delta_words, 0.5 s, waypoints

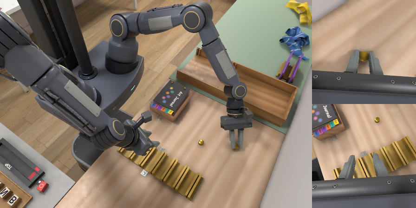R -12 693 370, 50 79 36, 58 0 -81, 38. L 329 827 416, 9 73 -68, -99 0 -13, 20. Base. Camera 849, 0 80 60, 100 0 0

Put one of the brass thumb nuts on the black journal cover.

R right 0 L left 53 up 74 away 58 cw 1 close 20 B500500500
